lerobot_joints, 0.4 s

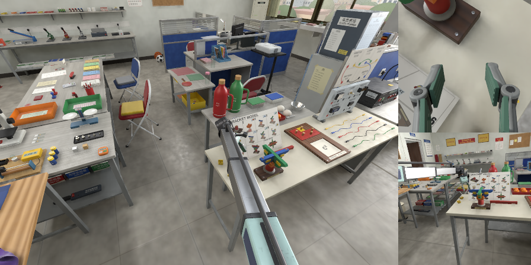R joints -28 84 233 222 -35 -104 -61, 844 282 139, -3 -64 -76, -100 6 0, 50. Torso joints 704. Base. Camera 33 206 926, 71 32 -63, 42 -91 0
{"j1.pos": -28.1, "j2.pos": 83.6, "j3.pos": 232.7, "j4.pos": 222.0, "j5.pos": -34.8, "j6.pos": -104.2, "j7.pos": -61.1, "grip.pos": 52, "t1.pos": 704.3, "forward.pos": 0.0, "left.pos": 0.0, "turn_left.pos": 0.0}

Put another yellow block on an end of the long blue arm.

{"j1.pos": -36.7, "j2.pos": 78.7, "j3.pos": 241.6, "j4.pos": 231.2, "j5.pos": -45.6, "j6.pos": -97.7, "j7.pos": -67.4, "grip.pos": 52, "t1.pos": 704.3, "forward.pos": -0.1, "left.pos": 0.1, "turn_left.pos": 0.0}
